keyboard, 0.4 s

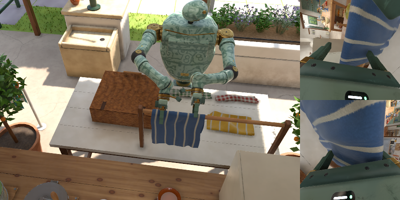R 62 1199 954, -10 64 -76, -10 -76 -64, 110. L 236 1144 941, -13 51 -85, 6 86 50, 110. Base. Camera 1474, 0 73 68, 100 0 0

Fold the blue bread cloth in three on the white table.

L> d1 r10 w5 k6 j1
